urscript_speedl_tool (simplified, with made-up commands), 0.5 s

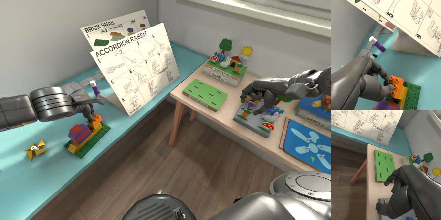R 314 339 305, 0 100 0, -39 0 92, 28, tips 15 17 124, 15 76 125, 6 44 74, -10 40 66, -21 39 60. L -273 451 319, -1 100 1, 27 1 -96, 2, tips 17 -35 124, 17 -58 126, 7 -45 62, -11 -43 56, -22 -42 51. Base. Camera 1273, 4 78 62, 100 -5 0

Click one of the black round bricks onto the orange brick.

right: speedl(in_tool([0.000, 0.002, 0.001, 0.00, 0.00, 0.00]), a=5)
right: rq_move(180)
right: set_thumb([0.000, 0.000, 0.000])
right: set_index([0.000, 0.000, 0.000])
right: set_middle([0.000, 0.000, 0.000])
right: set_ring([0.000, 0.000, 0.000])
right: set_little([0.000, 0.000, 0.000])
left: speedl(in_tool([0.001, -0.004, -0.016, 0.00, 0.00, 0.00]), a=5)
left: rq_move(254)
left: set_thumb([0.000, 0.000, 0.000])
left: set_index([0.000, 0.000, 0.000])
left: set_middle([0.000, 0.000, 0.000])
left: set_ring([0.000, 0.000, 0.000])
left: set_little([0.000, 0.000, 0.000])
set_base([0.000, 0.000, 0.000])
